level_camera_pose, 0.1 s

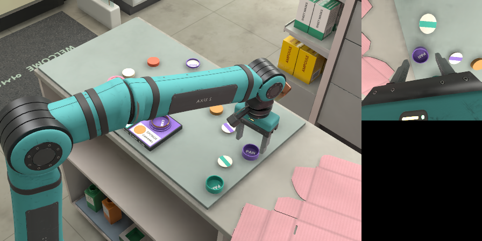R 214 950 848, 0 100 0, -77 0 64, 67. Base. Camera 1014, 2 72 70, 100 -2 0
R554738462500600500423500564067 B500500500

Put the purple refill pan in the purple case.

R554739462500600500423501564067
